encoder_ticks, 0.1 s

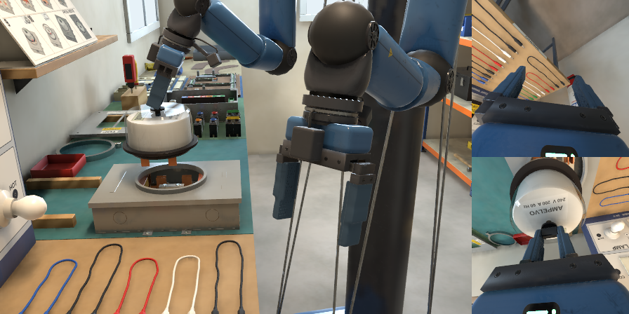R joints -8 -8 132 -19 -106 40, 419 -239 248, 32 -27 -91, 65 76 0, 30. L joints 11 10 106 0 -101 -11, 526 305 202, 24 5 -97, -1 100 5, 94. Torso joints 845. Base. Camera 918 635 475, -60 -72 -35, -76 64 -3
1955,1958,3550,1829,839,2506,30,2177,2156,3251,2047,899,1919,94,845,0,0,2048

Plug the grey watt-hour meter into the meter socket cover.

1884,1969,3529,1809,829,2565,0,2177,2155,3252,2048,899,1919,94,845,0,0,2048
